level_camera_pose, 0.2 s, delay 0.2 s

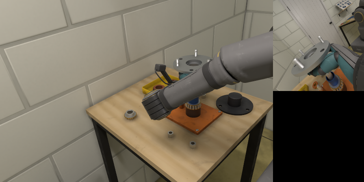R 143 330 630, 12 13 98, 99 -1 -12, 62, tips 13 4 105, 20 79 105, 5 79 105. Base. Camera 504, -6 51 86, 99 12 0
R536583408512513598599499488062t500500500i500500500m500500500 B500500500

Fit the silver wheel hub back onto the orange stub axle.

R536589407512512599599500488047t504541491i499479499m500478496
